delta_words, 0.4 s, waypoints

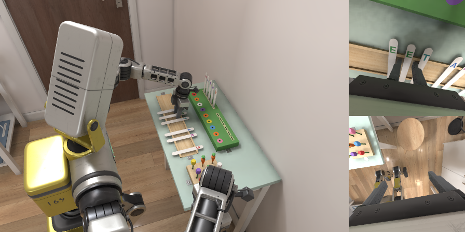R 92 686 268, 0 100 0, 37 0 -93, 110. L 21 929 910, -17 98 -5, 30 0 -95, 28. Base. Camera 947, 1 72 69, 100 -1 0

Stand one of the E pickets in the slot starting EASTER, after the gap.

R right 0 L right 0 tipaway 0 close 28 B500500500
